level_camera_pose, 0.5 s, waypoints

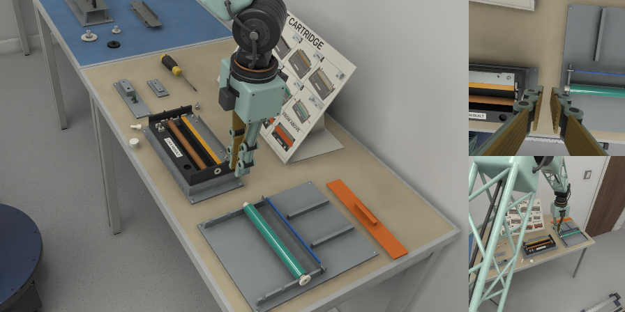R 73 708 778, -1 100 1, 46 2 -89, 15. Base. Camera 818, 6 66 75, 100 -8 0
R518677445499600501546502411015 B500500500

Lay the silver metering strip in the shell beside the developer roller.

R533677430500600500595500468015
